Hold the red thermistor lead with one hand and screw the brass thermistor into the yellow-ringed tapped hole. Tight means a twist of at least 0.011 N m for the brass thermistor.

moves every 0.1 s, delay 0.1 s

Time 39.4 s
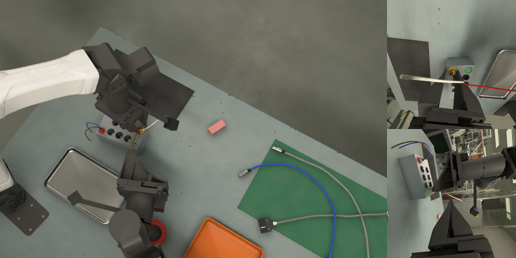C570 R468716318511518598499402518000 L470728332504600504438505422022

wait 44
L501498499500500500500
L500498498500500500486
hold
hold
hold
L501498501500502500500
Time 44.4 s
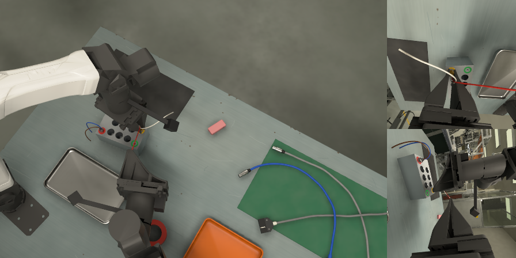C570 R468716318511518598499402518000 L470728332504600503437505422010

L499498501501516501497
L498499501502534502500
L498499501502552502500
L499499500502564502500
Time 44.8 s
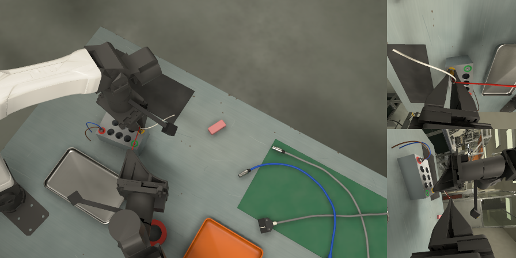C570 R468716318511518598499402518000 L470728332503600504426505433009

R500499500 L499499500502570503500
L499499501503571503500
L499499501503572502500
L500498501503572502500
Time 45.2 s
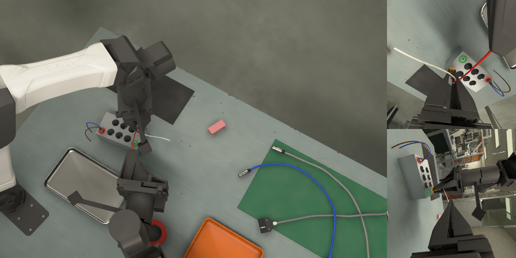C570 R469716318511518598499402518000 L469729332503600504400503504009

R499500500 L501499502503570502500
L502499501503565502500
L502499502502552501500
R500500500 L501499501502537500513
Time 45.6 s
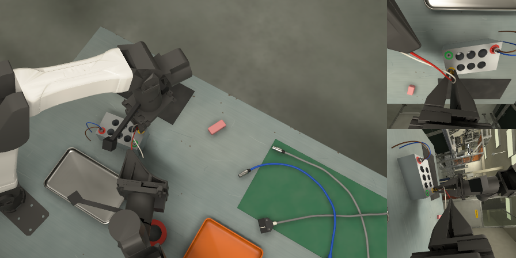C570 R468716318511518598499402518000 L470729332505600504436500577009

L501499501501521500500
L501499501
hold
L501499500500499500500
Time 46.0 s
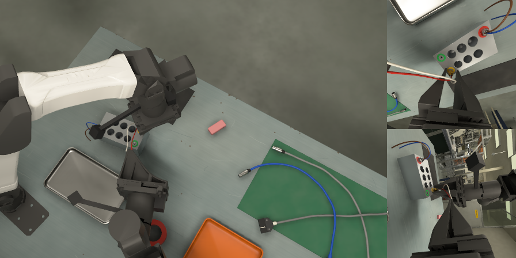C570 R469716318511518598499402518000 L470729332505600503463499593022

L500499500500483499500
L499499500499464499500
L499499501498445498500
L499499502497435497500
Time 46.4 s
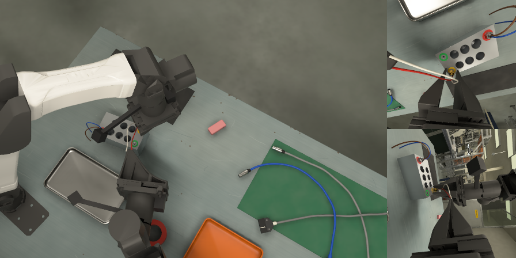C570 R468716318511518598499402518000 L470729332505600504449499586022

L500498502497430497500
L500497501497428497500
L501497500497428497500
L501498499496429497500
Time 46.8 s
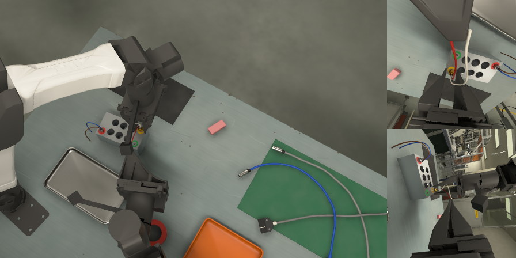C570 R468716318511518598499402518000 L470728333505600504403504524022

L501498499496431498500
L501499499496436498500
L502499499498450498500
L500499500499465498486
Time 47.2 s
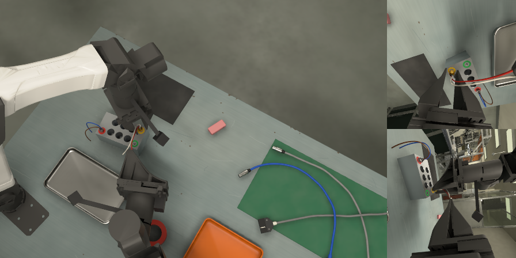C570 R468716318511518598499402518000 L470728332504600503416505446022

L500499501500480499500
L501499501
hold
L501499500500502499500
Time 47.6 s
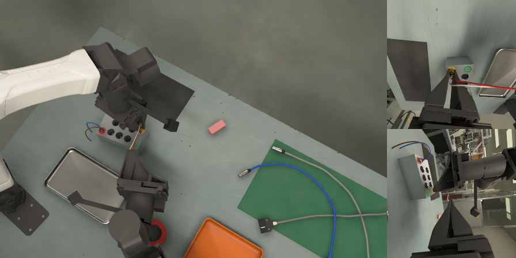C570 R468716318511518598499402518000 L470728332503600503437504423009

L499499501501516500500
L498500502502534501500
L499500501502552502500
L499500500502563503500
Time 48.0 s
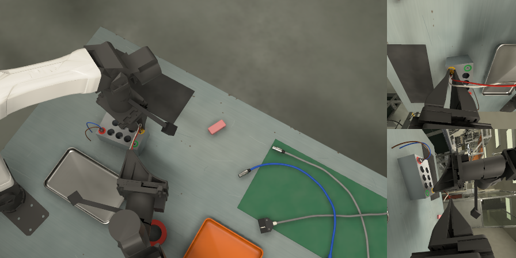C570 R468716318511518598499402518000 L470728332503600503430505429009

L499500500502569503500
L499500501503570502500
L499500501503572502500
L499500501503571502500
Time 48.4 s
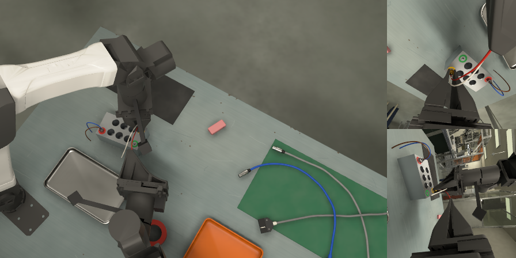C570 R468716318511518598499402518000 L470728332503600504400503494009

L500500501503569502500
L501500501503564502500
L501500501503552502500
L501500501502538501513
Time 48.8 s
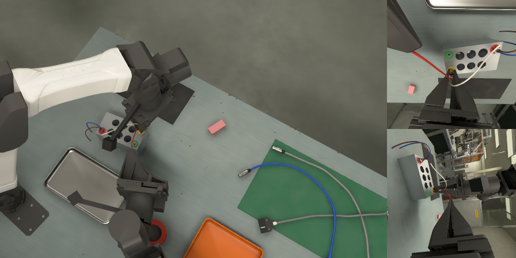C570 R468716318511518598499402518000 L470729332506600504435501576009

L500500501501522501500
hold
hold
L501500500500498500500
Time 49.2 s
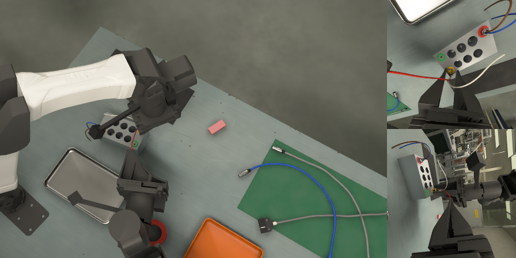C570 R468716318511518598499402518000 L470728332506600504464499593022

L499500500499482500500
L497500500498463500500
L498500501498446499500
L500500502497435498500
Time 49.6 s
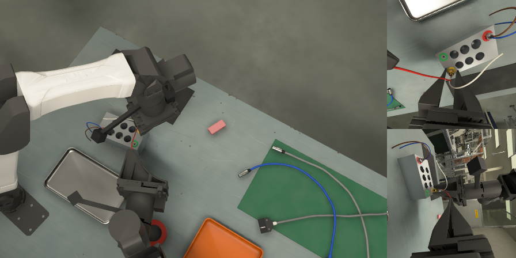C570 R468716318511518598499402518000 L470728332505600504449499586022

L500499501497431497500
L500498500497429497500
L501497500497428497500
L501497500496428497500
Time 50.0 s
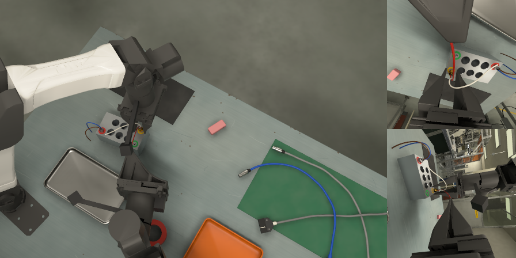C570 R468716318511518598499402518000 L470729332505600504406503534022

L502498500496431497500
L501499499497436498500
L501499499498449498500
L500499500499464499486
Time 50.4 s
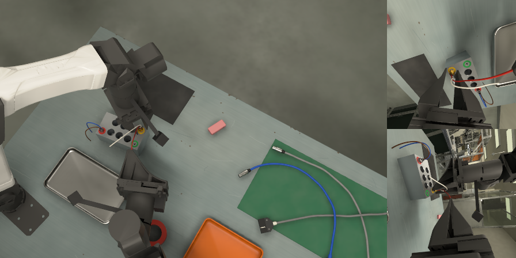C570 R468716318511518598499402518000 L470728332504600503416505447022

L500499500499480499500
hold
hold
hold
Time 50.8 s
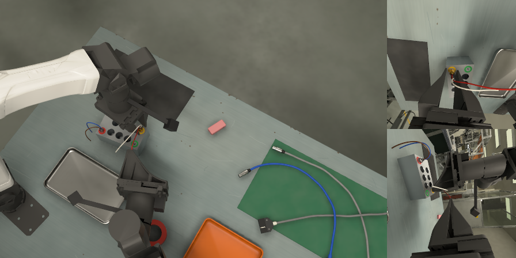C570 R468716318511518598499402518000 L470728332504600503437505422022

hold
hold
hold
L501499500501502499500
L499500501501516500500
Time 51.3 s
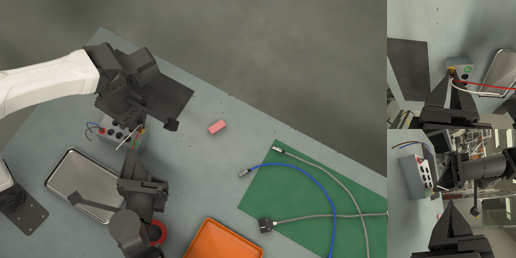C570 R468716318511518598499402518000 L470728332503600503437504422009

L498500502502534502500
L498500500502553503500
L499500499502564503500
L498500500502569503500
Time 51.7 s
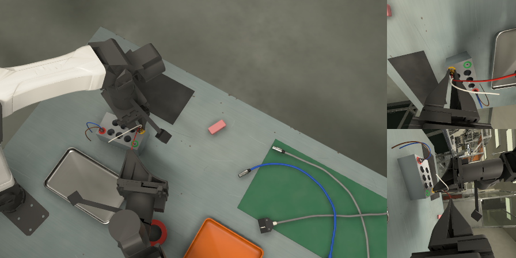C570 R468716318511518598499402518000 L470728332503600504411504455009

L499500500503571502500
L499500500503572502500
L499500500503571503500
L500500500503569503500
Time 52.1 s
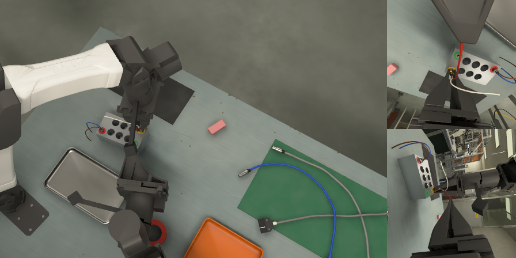C570 R468716318511518598499402518000 L470728332505600504407503536009

L500500500502565502500
R500501500 L501500501502553502500
L500500501502538502513
L500500501501522501500
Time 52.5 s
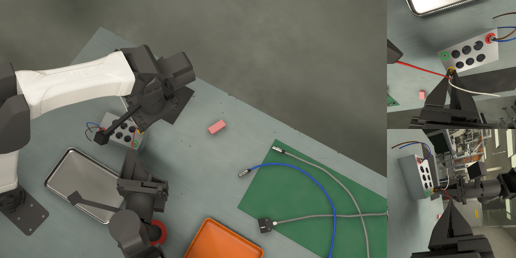C570 R469716318511518598499402518000 L470729332506600504448500585009

hold
hold
L500501499
hold
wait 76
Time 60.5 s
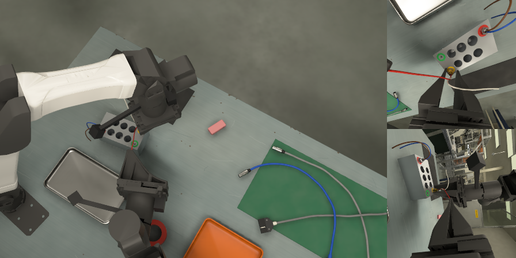C570 R468716318511518598499402518000 L470728332506600504464499593022

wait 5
L498500499499482500500
L497500500498463500500
L498500499498444499500
L499500501497435498500
L499499500497430497500
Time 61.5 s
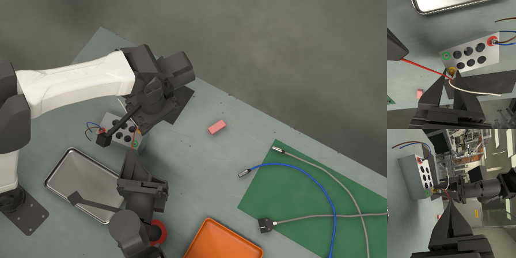C570 R468716318511518598499402518000 L470729332505600504435500576022

L500498501497428497500
L501497500497428497500
L501497500497428497500
L501498500497431497500
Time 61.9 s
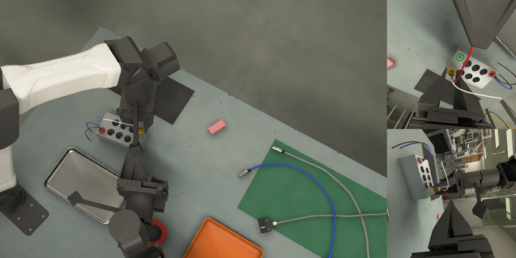C570 R468716318511518598499402518000 L470728332505600504400504503022

L501499499497437497500
L501499499497450498500
L500499501498464499486
L501499501499480499500
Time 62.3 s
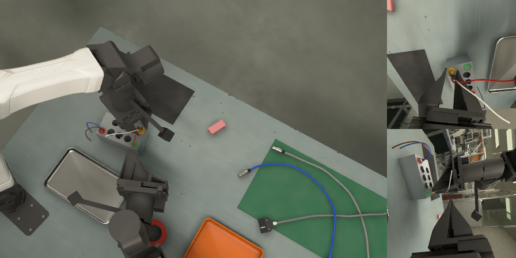C570 R468716318511518598499402518000 L470728331504600504425505434022

hold
hold
L500499500501502499500
L499500501501516500500
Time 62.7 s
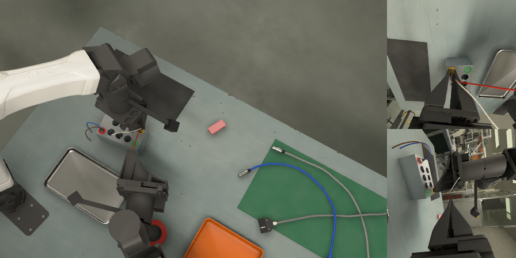C570 R468716318511518598499402518000 L470728331504600503437505422009

L497500501501533502500
L498500500502552503500
L498500499502564503500
L498500500502569503500
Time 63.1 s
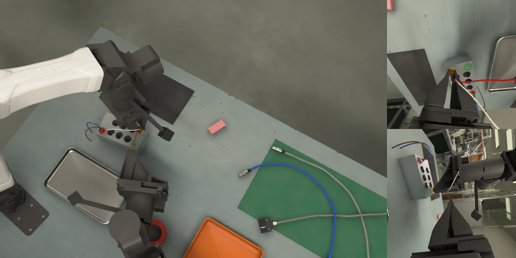C570 R468716318511518598499402518000 L470728332503600504416505446009

L498500500503571503500
R500501500 L499500500503571502500
L500500500503571502500
L501500500503569502500
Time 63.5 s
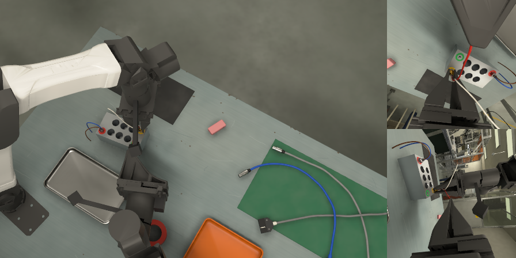C570 R469716318511517598499402518000 L470729331504600504404503526009

L501500500503565502500
R500501500 L502500501502552502500
L501500500502537501513
R500501500 L502499500501522500500
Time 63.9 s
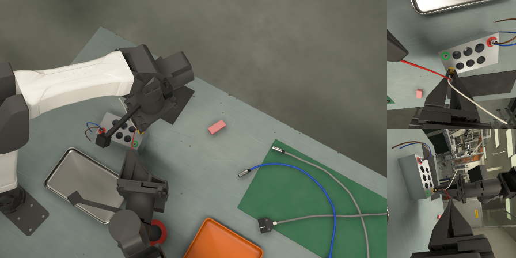C570 R469716318511517598499402518000 L470729332506600504448500585009

L501500500
hold
L501500499500498500500
L499500500499482500500
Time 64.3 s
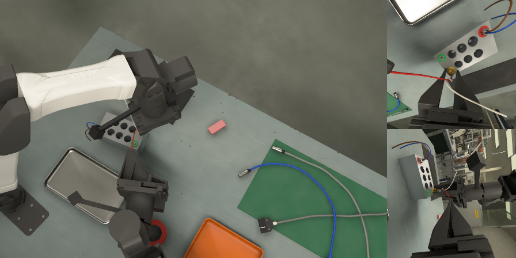C570 R469716318511517598499402518000 L470729332506600504465499593022

L498500500498463499500
L498499501498446498500
L499499502497435498500
L500499501497431498500
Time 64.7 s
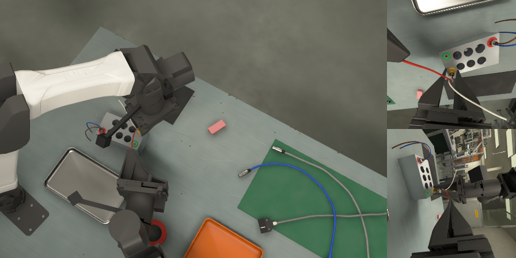C570 R469716318511517598499402518000 L470729332505600504442500581022

L501498501497429497500
L501498500497428497500
L501498501497428497500
L501498500497430497500
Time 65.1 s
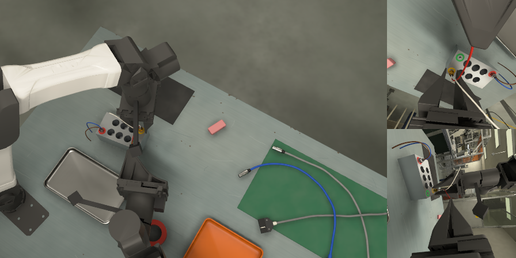C570 R469716318511517598499402518000 L470728332504600504401504514022

L501498499497436497500
L501499499498450498500
L500499501498465498486
L500499501499480499500
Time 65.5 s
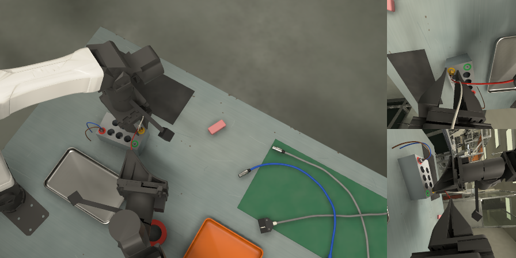C570 R469716318511517598499402518000 L470728331504600504425506434022

hold
hold
L501499501500501499500
L499500501501516500497
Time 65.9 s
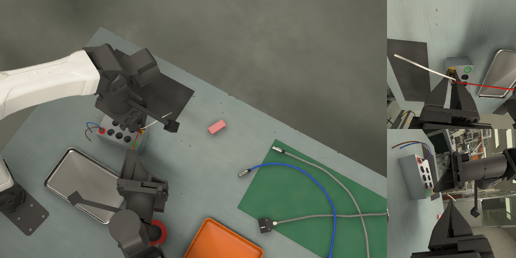C570 R469716318511517598499402518000 L470728331503600503437505422010

L498500501502534501500
L498500501502552502500
L499500500502564503500
L499500500503570503500
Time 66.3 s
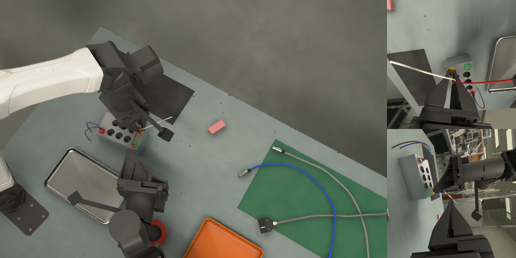C570 R469716318511517598499402518000 L470728332504600504416505446009

L499500501503571502500
L500500501503571502500
L500500501503571502500
L501500501503569502500
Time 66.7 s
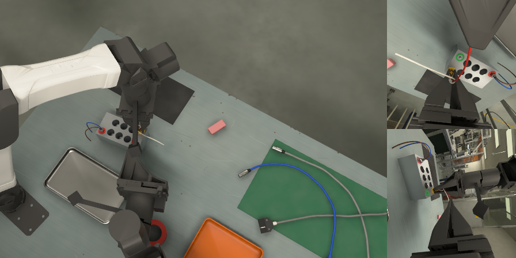C570 R469716318511517598499402518000 L470729331504600504403503526009

L502500502503565502500
L502500502503552501500
L502500502502537500513
L502500501502521500500
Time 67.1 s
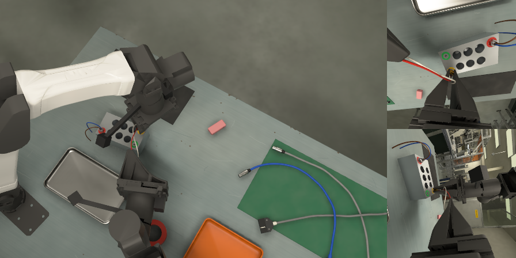C570 R469716318511517598499402518000 L470729331505600503448500585009

L501501501501511500500
hold
L501500500500498500500
L499500500499482500500
